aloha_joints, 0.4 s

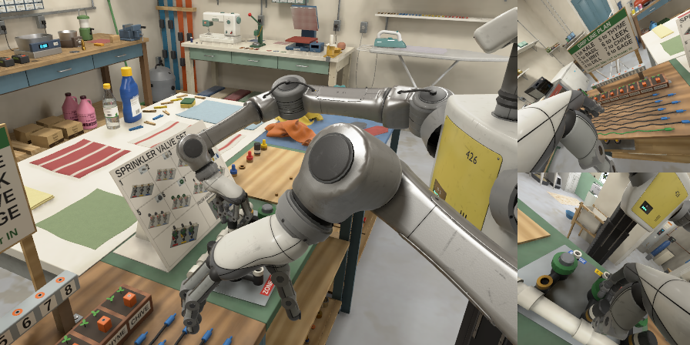R joints 76 51 -92 64 -52 93 46, 593 -240 924, 0 1 -100, -91 42 0, 34, tips 14 25 134, 26 75 135, 7 76 135, -11 45 68. L joints 56 86 -32 133 75 -84 61, 561 334 1178, 0 0 -100, -100 0 0, 104, tips 9 10 133, 25 -112 135, 7 -113 135, -11 -113 131. Torso joints 734. Base. Camera 560 717 1567, -4 -89 -46, -100 4 1
[0.973, 1.507, -0.554, 2.325, 1.312, -1.463, 1.073, 1.00, 0.009, 0.010, 0.133, 0.025, -0.112, 0.135, 0.007, -0.113, 0.135, -0.011, -0.113, 0.131, 1.334, 0.897, -1.599, 1.120, -0.909, 1.621, 0.798, 0.33, 0.014, 0.025, 0.134, 0.026, 0.075, 0.135, 0.007, 0.076, 0.135, -0.011, 0.045, 0.068, 0.734, 0.000, 0.000, 0.000]

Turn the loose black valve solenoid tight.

[0.969, 1.509, -0.553, 2.327, 1.310, -1.459, 1.074, 1.00, 0.009, 0.010, 0.133, 0.025, -0.112, 0.135, 0.007, -0.113, 0.135, -0.011, -0.113, 0.131, 1.468, 0.771, -1.714, 1.157, -1.232, 1.808, 0.160, 0.32, 0.014, 0.026, 0.134, 0.026, 0.075, 0.135, 0.007, 0.075, 0.135, -0.011, 0.043, 0.071, 0.736, 0.000, 0.000, 0.000]
